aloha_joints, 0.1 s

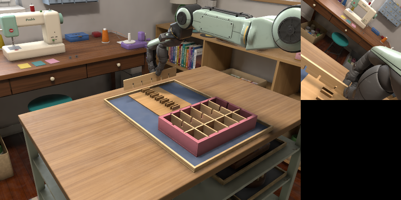R joints 8 36 57 -2 -51 3, 827 -86 965, 7 -2 -100, 98 -17 7, 0, tips 19 47 148, 30 64 150, 8 64 149, -14 51 68. Torso joints 797. Base. Camera 162 653 1330, 61 -65 -44, -72 -69 2
[0.131, 0.626, 0.991, -0.038, -0.896, 0.052, 0.00, 0.019, 0.047, 0.148, 0.030, 0.064, 0.150, 0.008, 0.064, 0.149, -0.014, 0.051, 0.068, 0.797, 0.000, 0.000, 0.000]

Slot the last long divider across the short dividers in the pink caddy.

[0.130, 0.522, 1.197, -0.034, -1.002, 0.049, 0.00, 0.023, 0.075, 0.135, 0.028, 0.049, 0.144, 0.007, 0.052, 0.143, -0.013, 0.051, 0.068, 0.797, 0.000, 0.000, 0.000]
